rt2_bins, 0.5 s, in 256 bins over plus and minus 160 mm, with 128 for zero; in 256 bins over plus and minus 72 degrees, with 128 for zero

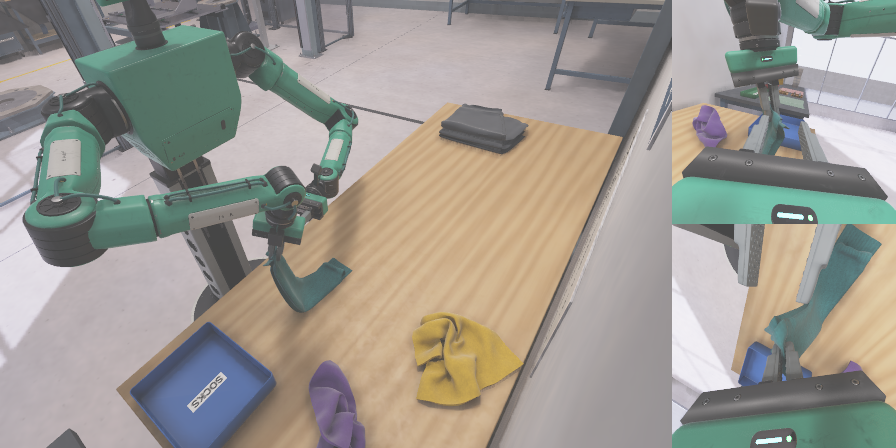R 520 -113 1011, -24 -18 -95, 77 56 -30, 6. L 482 -33 1028, 20 -98 4, -98 -20 0, 44. Base. Camera 1081 -445 1646, -53 52 -67, 76 64 -10

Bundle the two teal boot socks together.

0 128 128 128 128 128 128 238 147 148 91 122 167 154 152 128 128 128
